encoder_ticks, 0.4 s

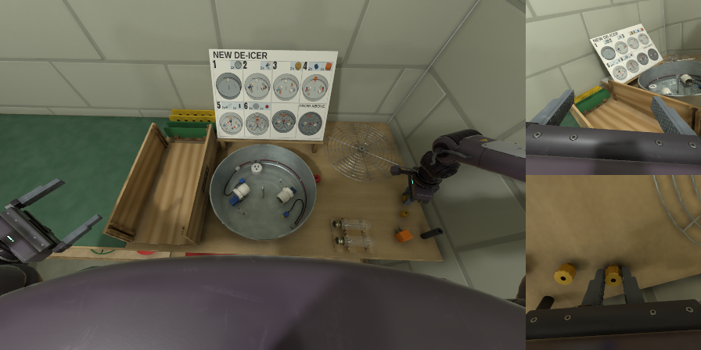R joints 88 64 -126 76 -58 -1 -150, 433 -518 22, -5 -17 -98, 96 -27 0, 24. L joints 54 122 -126 112 59 53 -119, 284 434 268, 82 -57 -7, -56 -75 -35, 110. Torso joints 846. Base. Camera 121 2 682, 51 2 -86, 3 -100 0
3047,2779,617,2913,1388,2035,339,24,2661,3434,616,3321,2722,2652,690,110,846,0,0,2048

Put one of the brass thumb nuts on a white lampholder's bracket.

3133,2768,652,3039,1291,2000,320,1,2660,3434,617,3321,2722,2651,690,110,846,0,0,2048
